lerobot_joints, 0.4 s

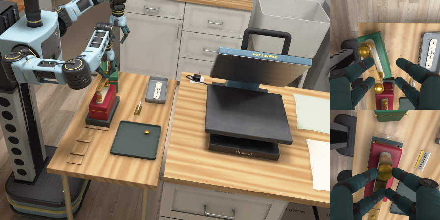R joints 99 18 -83 107 -79 97 -103, 364 8 207, 0 0 -100, 97 23 0, 18, tips 18 -17 130, 19 17 130, -19 6 127, -19 -5 127. L joints 114 72 -88 124 -69 106 55, 361 268 261, 0 0 -100, 100 -1 0, 35, tips 18 26 131, 19 -25 131, -19 -25 131, -19 25 131. Torso joints 652. Base. Camera 736 -1334 1090, -4 79 -61, 99 12 9
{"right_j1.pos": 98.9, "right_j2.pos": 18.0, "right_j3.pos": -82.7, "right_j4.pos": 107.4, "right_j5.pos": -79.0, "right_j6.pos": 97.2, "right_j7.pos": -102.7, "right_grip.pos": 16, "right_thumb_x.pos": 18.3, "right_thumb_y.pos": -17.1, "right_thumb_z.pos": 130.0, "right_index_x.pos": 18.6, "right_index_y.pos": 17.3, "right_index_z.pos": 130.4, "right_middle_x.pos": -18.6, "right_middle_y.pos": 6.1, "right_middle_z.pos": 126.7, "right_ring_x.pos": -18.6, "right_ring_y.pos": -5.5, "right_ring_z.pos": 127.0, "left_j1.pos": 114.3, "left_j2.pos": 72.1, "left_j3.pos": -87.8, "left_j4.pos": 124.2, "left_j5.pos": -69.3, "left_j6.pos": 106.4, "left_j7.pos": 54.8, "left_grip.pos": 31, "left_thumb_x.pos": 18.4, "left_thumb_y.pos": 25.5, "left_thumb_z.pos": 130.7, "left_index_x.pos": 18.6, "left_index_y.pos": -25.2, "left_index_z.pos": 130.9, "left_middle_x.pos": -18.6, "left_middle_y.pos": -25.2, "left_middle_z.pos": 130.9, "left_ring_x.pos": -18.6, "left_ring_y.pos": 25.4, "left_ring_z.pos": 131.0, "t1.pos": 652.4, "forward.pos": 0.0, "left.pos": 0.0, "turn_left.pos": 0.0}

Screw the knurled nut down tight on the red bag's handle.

{"right_j1.pos": 102.6, "right_j2.pos": 17.4, "right_j3.pos": -85.2, "right_j4.pos": 109.9, "right_j5.pos": -76.1, "right_j6.pos": 94.1, "right_j7.pos": -38.1, "right_grip.pos": 3, "right_thumb_x.pos": 18.5, "right_thumb_y.pos": -3.5, "right_thumb_z.pos": 124.7, "right_index_x.pos": 18.6, "right_index_y.pos": -4.4, "right_index_z.pos": 120.9, "right_middle_x.pos": -18.6, "right_middle_y.pos": -3.2, "right_middle_z.pos": 122.3, "right_ring_x.pos": -18.6, "right_ring_y.pos": 3.6, "right_ring_z.pos": 122.6, "left_j1.pos": 114.3, "left_j2.pos": 72.1, "left_j3.pos": -87.8, "left_j4.pos": 124.2, "left_j5.pos": -69.3, "left_j6.pos": 106.4, "left_j7.pos": 54.7, "left_grip.pos": 31, "left_thumb_x.pos": 18.4, "left_thumb_y.pos": 24.9, "left_thumb_z.pos": 130.6, "left_index_x.pos": 18.6, "left_index_y.pos": -25.3, "left_index_z.pos": 130.9, "left_middle_x.pos": -18.6, "left_middle_y.pos": -25.3, "left_middle_z.pos": 130.9, "left_ring_x.pos": -18.6, "left_ring_y.pos": 25.0, "left_ring_z.pos": 130.9, "t1.pos": 652.5, "forward.pos": -0.1, "left.pos": 0.0, "turn_left.pos": 0.0}
